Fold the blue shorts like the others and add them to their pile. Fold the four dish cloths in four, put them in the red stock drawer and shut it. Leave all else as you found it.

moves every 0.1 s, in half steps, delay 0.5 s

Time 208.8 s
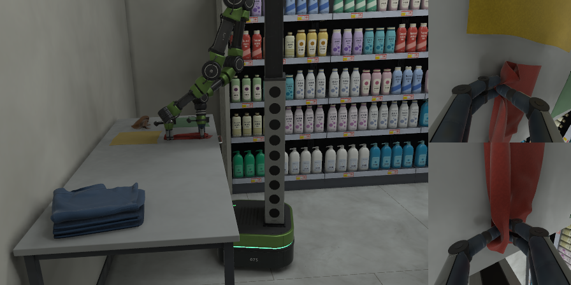C518 R474662793498591542495458591000t500494641i512509645m488509645e527564842 L427662790497590543495457590000t500503640i512493644m488493644e494561750

R502494493t500486504i500510502m500511502 L502494493t500514504i500489502m500489502
R502494493t500492502m500507501 L502494493502500499500t500507502i500494501m500494501
R502496493502500499500t500494500i500506500m500506500 L504494492503500501500t500507500i500493500m500494500
R502494493502500499500 L502494493504500501500t500503500i500497500m500497500
R502494493504500501500t500495500i500505500m500505500 L502494493t500506500i500494500m500494500
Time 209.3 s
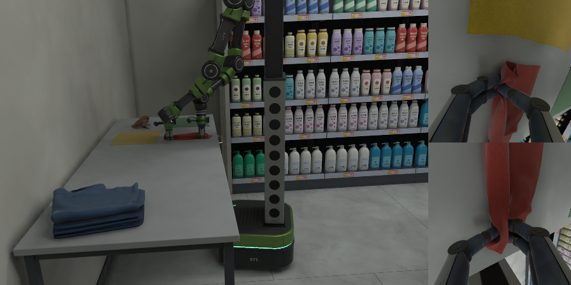C518 R474662792498590543495457590005t500489643i512511645m488511645e527564841 L428662790497589545495455589004t500511643i512489646m488489645e493561749

R502494493 L502494493t500503500i500497500m500496500
R502494493t500495500i500506500m500506500 L502494493502500499500t500506500i500494500m500494500
R503494495503500501500i500504500m500504500 L504494494t500502500i500497500m500497500
R503494495t500495500i500506500m500506500 L504494494504500501500t500506500i500494500m500494500
R504494492504500499500t500496500 L504494492m500495500
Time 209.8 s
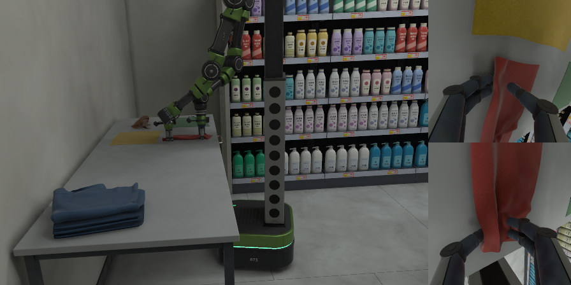C518 R474661791498589545495455589027t500477645i512522647m488521646e525563839 L428661788497588547495453588026t500522646i512479647m488479647e493561749

R503496489502500499500 L503494489
R503496482 L503494484
R503496478 L503494478
R504494473 L504494473
R504490469 L503490470
